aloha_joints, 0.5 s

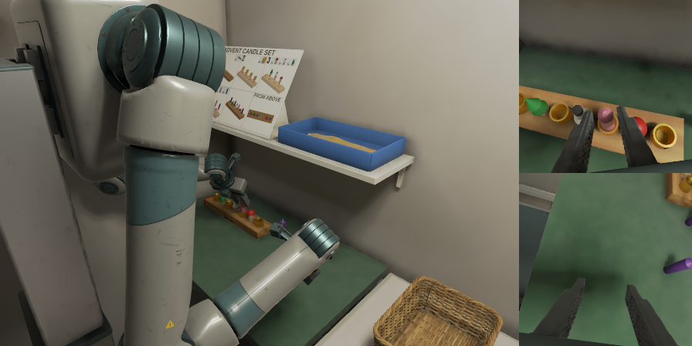R joints -20 8 11 124 40 -96 -92, 336 -213 97, 18 47 -87, 98 1 20, 59. L joints 6 22 -40 111 -13 -84 64, 536 205 97, 57 21 -79, 35 -94 0, 34. Torso joints 915. Base. Camera -149 -649 705, 61 68 -41, 74 -67 0
[0.108, 0.378, -0.697, 1.938, -0.228, -1.466, 1.112, 0.26, -0.344, 0.133, 0.183, 2.172, 0.697, -1.669, -1.609, 0.46, 0.915, 0.000, 0.000, 0.000]

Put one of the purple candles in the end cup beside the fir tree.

[0.090, 0.345, -0.804, 2.035, -0.269, -1.503, 1.040, 0.40, -0.343, 0.132, 0.183, 2.171, 0.697, -1.669, -1.609, 0.46, 0.915, 0.000, 0.000, 0.000]
